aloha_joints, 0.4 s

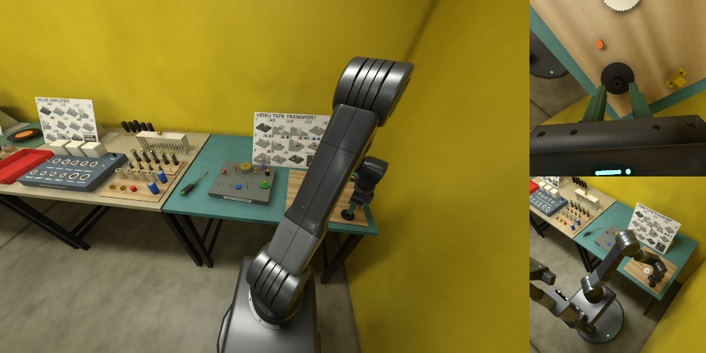R joints 31 41 95 0 44 -94, 419 -296 902, 0 0 -100, 88 -47 0, 31. Torso joints 481. Base. Head 8 43. Camera -87 10 1527, 72 10 -69, 14 -99 0
[0.549, 0.715, 1.655, 0.000, 0.770, -1.633, 0.29, 0.481, 0.000, 0.000, 0.000, 0.141, 0.759]

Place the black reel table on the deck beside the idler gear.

[0.547, 0.727, 1.659, 0.000, 0.754, -1.631, 0.29, 0.481, 0.000, 0.000, 0.000, 0.140, 0.759]
